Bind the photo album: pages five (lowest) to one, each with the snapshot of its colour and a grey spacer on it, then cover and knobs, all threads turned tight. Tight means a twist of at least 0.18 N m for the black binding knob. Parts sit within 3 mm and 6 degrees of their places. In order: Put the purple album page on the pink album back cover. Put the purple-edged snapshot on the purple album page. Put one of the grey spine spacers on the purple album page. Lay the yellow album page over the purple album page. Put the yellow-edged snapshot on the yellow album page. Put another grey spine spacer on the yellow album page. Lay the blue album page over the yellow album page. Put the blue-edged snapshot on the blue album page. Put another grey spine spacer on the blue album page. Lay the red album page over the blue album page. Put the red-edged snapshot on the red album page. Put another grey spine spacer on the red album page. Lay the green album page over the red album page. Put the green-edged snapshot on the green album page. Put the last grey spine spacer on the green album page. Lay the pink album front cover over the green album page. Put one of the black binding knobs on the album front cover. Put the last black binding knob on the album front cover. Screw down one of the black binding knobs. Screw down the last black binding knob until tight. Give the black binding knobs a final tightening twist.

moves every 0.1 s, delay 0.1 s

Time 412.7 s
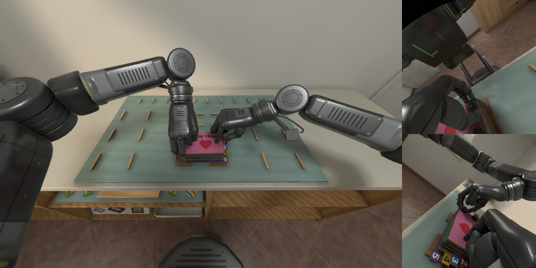C549 R519586320463593501407463500000t521544580i517551625m506543574r490540566l478539560e621553277 L489584314500600500491500600024t522472624i524433625m505433625r491459558l478459552e426540301 E500536

L498499500500468500500t495504500m501498500r499500504l501502503
L498499500500458500500t495502500i500499500m501499500r500501503l501501505
L499499500500452500500t496501500r500500502l500500503e460497482
L499500500500452499500r500500502l500500503
L500499500500457499500r500500502
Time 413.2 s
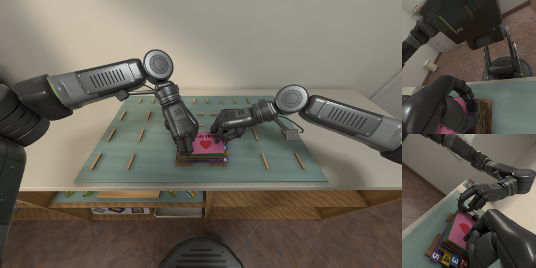C548 R519586321463593501407463500000t521544580i517551625m506543574r490540566l478539560e621554277 L489585314499600500432500574030t516476624i524431625m506430625r490460562l478461557e411539295 E500536

L499499500500466499500r500500502e473494483
L500499500500479500500r500500502l501500501
Lr500500502
Ll500500501
L499500501
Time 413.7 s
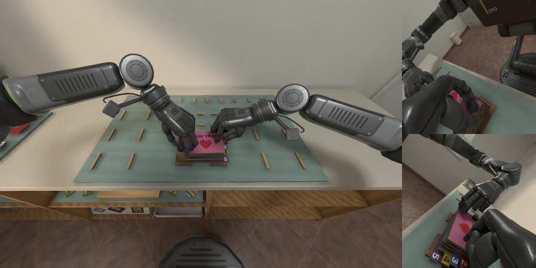C549 R519586320463593501407463500000t521544580i517551625m506543574r490540566l478539560e621553277 L489584314500600500412500548030t516476624i524431625m506430625r490460566l479461559e404536290 E500536

hold
Lt499497500i500503500m500505500
L499501500t499496500
Li500504501m500505500
L499501500t500497501i500504501m500505500
Lt500502500i500505500m500501500
Li499507499
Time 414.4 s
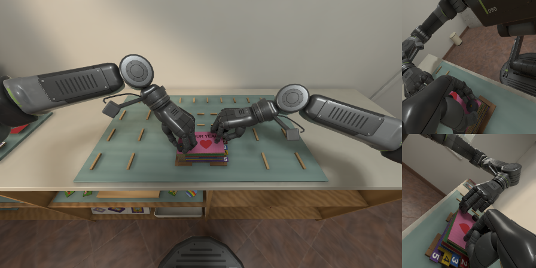C549 R519586320463593501407463500000t521544580i517551625m506543574r490540566l478539560e621553277 L489584314500600500412500548022t515473625i524436626m506436626r490460566l478461560e403537290 E500536

L499501501500503500500t501495499i499503499m500503499
L499500501500510500500t502483496i498508497m500509497r500500498l501500498
L498500501500519500500t503474492i498513496m499513495r500500497
L499500501500528500500t502478493i498513496m499512495l501500497e520505513
L499500501500533500500r500500497
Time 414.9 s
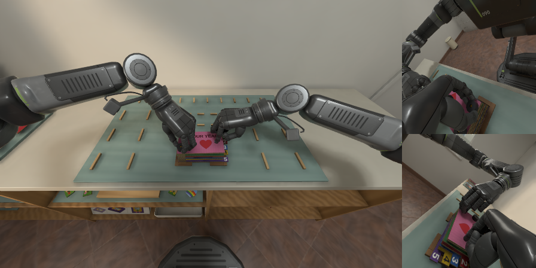C549 R519586320463593501407463500000t521544580i517551625m506543574r490540566l478539560e621553277 L489584314500600500421500561018t517470624i524437626m506437625r490460563l479461558e408538293 E500536

L499500500500537500500t499476492i498515495m500512495r500500497l501500497e530502516
L498500500500538500500t496473490i498517494m500512495r500500497
L498500500500538500500t494474490r500500497l500500498
L498500501500535500500t492475490m501512494r500500497l500500498e529500511
Ri500502500 L498500501500529500500t489475490l500499498
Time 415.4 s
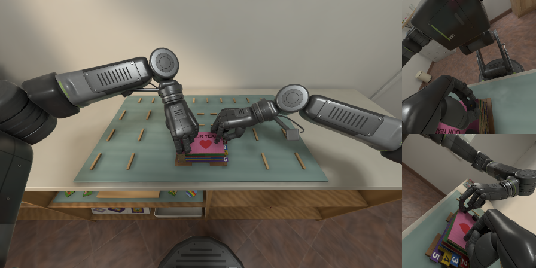C549 R519586320463593501407463500000t521544580i517551625m506543574r490540566l478539560e621553277 L489584314500600500464500593015t523469624i525438626m504439625r491460560l479461554e419540299 E500536

L498500501500521501500t495485495i498509497m501508497l500500499
L499500501500512501500t499497499i499502499m499502499r500500501l500500501
Lt501501500i500499500m499500500
Lt500501500i500499500m499499500
Lt499502500i500499500m500498500
